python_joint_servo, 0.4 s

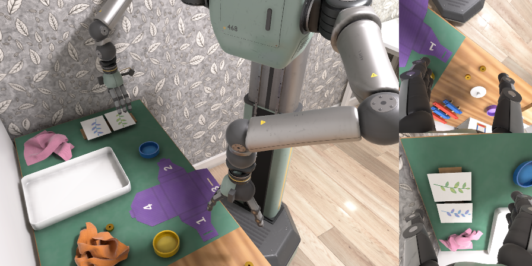R joints 94 106 -127 110 -59 -12 21, 239 -561 915, -1 0 -100, 36 93 0, 126, tips 0 -89 136, 23 87 138, 0 87 138, -23 87 138. L joints 78 38 -106 110 -70 -17 78, 430 165 918, 1 -1 -100, -13 99 -1, 126, tips 0 76 145, 23 -74 147, 0 -74 147, -23 -74 147. Torso joints 881. Base. Camera 951 448 1705, -60 -48 -64, -60 80 -2
right.servo_j([1.645, 1.857, -2.211, 1.916, -1.038, -0.203, 0.374])
right.gripper.move(0.126)
right.move_thumb(0.000, -0.089, 0.136)
right.move_index(0.023, 0.087, 0.138)
right.move_middle(0.000, 0.087, 0.138)
right.move_ring(-0.023, 0.087, 0.138)
left.servo_j([1.360, 0.658, -1.858, 1.912, -1.218, -0.303, 1.356])
left.gripper.move(0.126)
left.move_thumb(0.000, 0.076, 0.145)
left.move_index(0.023, -0.074, 0.147)
left.move_middle(0.000, -0.074, 0.147)
left.move_ring(-0.023, -0.074, 0.147)
torso.move(0.881)
base.move(0.000, 0.000, 0.000)

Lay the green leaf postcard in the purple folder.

right.servo_j([1.519, 1.872, -2.200, 1.801, -0.898, -0.131, 0.273])
right.move_index(0.023, 0.088, 0.138)
right.move_middle(0.000, 0.088, 0.138)
right.move_ring(-0.023, 0.088, 0.138)
left.servo_j([1.366, 0.661, -1.855, 1.918, -1.224, -0.298, 1.360])
torso.move(0.877)
